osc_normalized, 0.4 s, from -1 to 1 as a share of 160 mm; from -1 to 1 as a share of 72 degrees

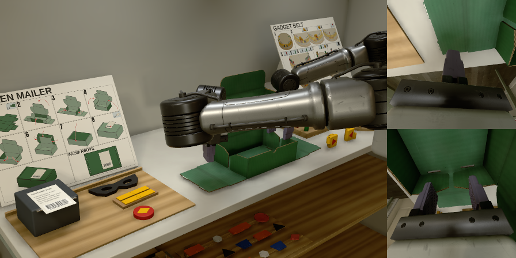R 552 -117 78, 1 0 -100, 100 2 1, 58. L 530 218 94, 0 0 -100, -37 -93 0, 0. Base. Camera -373 1031 673, 71 -59 -38, -63 -77 2

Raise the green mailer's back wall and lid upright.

[0.000, 0.000, 0.000, 0.000, 0.000, 0.000, -0.27, 0.136, 0.291, -0.255, 0.002, 0.004, 0.264, 1.00, 0.000, 0.000, 0.000]
